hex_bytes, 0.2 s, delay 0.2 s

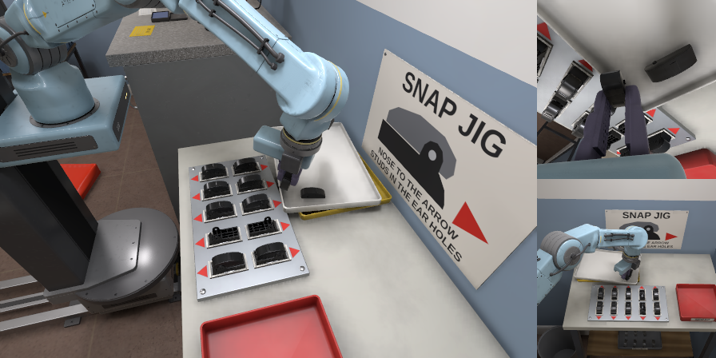R 37 379 416, -10 99 13, 91 15 -39, 16. Camera 442, -1 68 74, 100 2 0

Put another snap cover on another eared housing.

64785780786D7C3BD3FFF
